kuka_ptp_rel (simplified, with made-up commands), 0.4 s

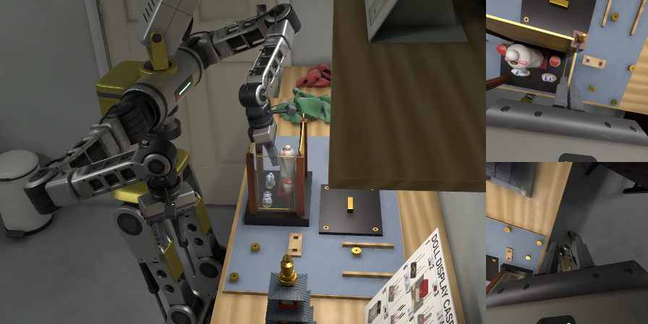R joints 108 101 -87 112 -85 111 -124, 283 -481 303, 0 0 -100, -70 -72 0, 31. L joints 113 9 -109 112 92 -73 -67, 370 -7 225, 25 5 -97, 21 -98 1, 2. Torso joints 464. Base. Camera 840 -1437 1186, -31 78 -54, 94 33 -6

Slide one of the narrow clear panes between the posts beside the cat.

L: PTP_REL {A1 -0.60, A2 -0.44, A3 -0.54, A4 -0.18, A5 -0.66, A6 0.23, A7 0.35}
L: GRIP(0.0)
